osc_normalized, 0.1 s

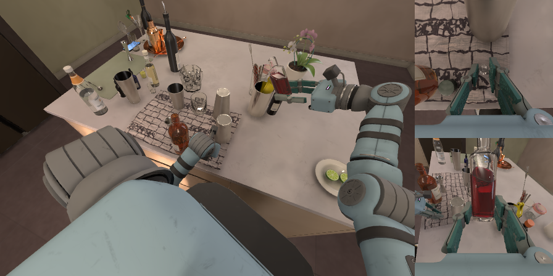R 550 144 1212, 5 90 -43, 98 3 18, 42. L 345 268 944, 43 16 -89, 34 -94 0, 21. Camera 73 49 1555, 41 38 -83, 68 -74 0

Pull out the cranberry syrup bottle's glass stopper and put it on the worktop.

[0.000, 0.000, 0.000, 0.000, 0.000, 0.000, 0.64, 0.000, 0.000, 0.000, 0.000, 0.000, 0.000, 0.35]
